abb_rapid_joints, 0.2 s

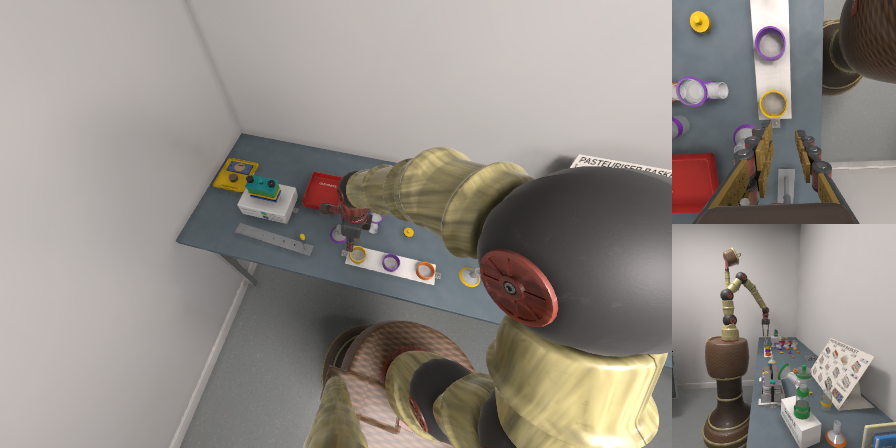R joints -39 -4 34 112 -1 39 126, 358 263 171, 0 -2 -100, -100 -7 0, 30. Torso joints 280. Base. Camera 36 214 892, 45 14 -88, 30 -95 0
MoveAbsJ [-39.3,-4.3,33.9,112.0,-1.2,38.9,126.4], vmax, fine, tool0;
g_MoveTo 30.0;
Set_torso [279.8];
Set_base [0.0,0.0,0.0];

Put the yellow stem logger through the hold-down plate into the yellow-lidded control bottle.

MoveAbsJ [-44.7,0.2,32.9,106.7,0.3,40.2,124.8], vmax, fine, tool0;
Set_base [0.0,-0.1,0.0];
